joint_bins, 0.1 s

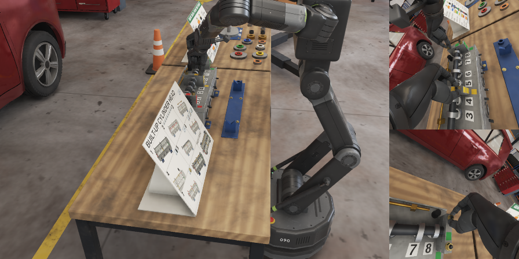R joints 101 29 -121 100 55 -67 105, 531 -143 190, 0 1 -100, 94 -34 0, 1, tips 15 35 124, 17 57 126, 7 45 63, -10 43 56, -22 42 51. L joints 110 28 -133 102 102 -18 1, 463 51 190, 1 0 -100, -46 89 0, 2, tips 16 -34 124, 17 -57 125, 7 -45 63, -10 -43 56, -22 -42 51. Torso joints 389. Base. Camera 191 1529 860, 17 -82 -55, -98 -19 -1

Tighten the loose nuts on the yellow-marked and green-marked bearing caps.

127 122 130 122 135 116 140 0 128 128 128 128 128 128 128 128 128 128 128 128 128 128 128 113 134 149 121 135 109 98 0 128 128 128 128 128 128 128 128 128 128 128 128 128 128 128 128 128 128 128
